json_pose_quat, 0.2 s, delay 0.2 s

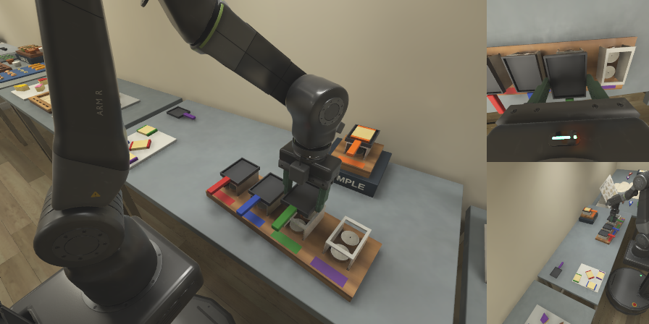R 387 -253 112, 0 0 -100, -9 -100 0, 70. Base. Camera 26 -385 512, 60 50 -62, 60 -80 -5
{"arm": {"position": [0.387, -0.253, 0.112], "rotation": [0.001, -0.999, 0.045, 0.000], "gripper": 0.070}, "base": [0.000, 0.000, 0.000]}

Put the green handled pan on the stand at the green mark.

{"arm": {"position": [0.385, -0.262, 0.092], "rotation": [0.000, -0.998, 0.055, 0.003], "gripper": 0.062}}
